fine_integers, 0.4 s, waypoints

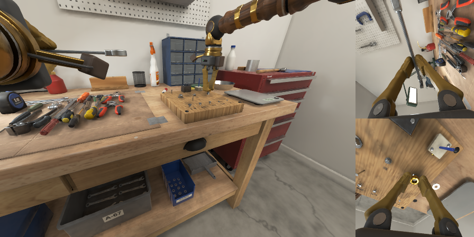R 602 -370 63, 0 0 -100, 32 -95 0, 18. L 483 81 183, 100 5 0, 0 0 -100, 4. Camera 174 -37 171, 82 -36 -45, -40 -92 1
60156,-36956,6319,-30977,-5138,-39,1801,48306,8058,18296,-12310,11695,-11713,381

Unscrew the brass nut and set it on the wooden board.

59843,-37166,6520,-24794,-19172,13,1034,48195,8056,18375,-12316,11674,-11736,0
